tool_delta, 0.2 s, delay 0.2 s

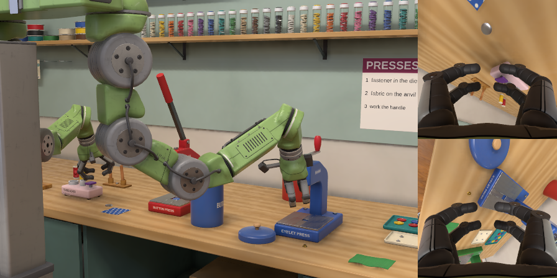R 245 369 1421, 19 89 42, -5 -42 91, 26, tips 18 -23 131, 18 19 131, -18 19 131, -18 -19 131. L -397 402 1869, 14 88 45, -95 24 -17, 29, tips 18 26 130, 18 -19 128, -18 -19 128, -18 19 128. Camera 511, 0 14 99, 100 0 0

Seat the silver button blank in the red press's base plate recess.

R493481544496489445496t500504500i500500500m500500500r500500500 L540486544499491542503t500498500i500495502m500495502r500506502
